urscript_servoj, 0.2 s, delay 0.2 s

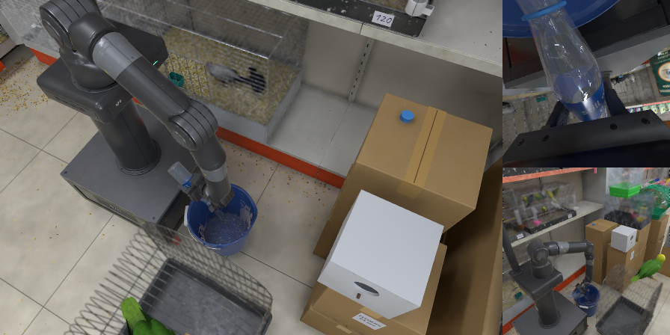R joints 12 102 3 80 -4 59 3, 285 -35 364, -86 14 -49, -17 -99 0, 57. Camera 837 -477 1579, -25 44 -86, 89 46 -2
servoj([0.2033, 1.7770, 0.0486, 1.3938, -0.0751, 1.0271, 0.0589])
rq_move(122)

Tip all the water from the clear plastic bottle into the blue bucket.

servoj([0.2042, 1.7982, 0.0499, 1.3392, -0.0723, 1.1115, 0.0540])
rq_move(136)
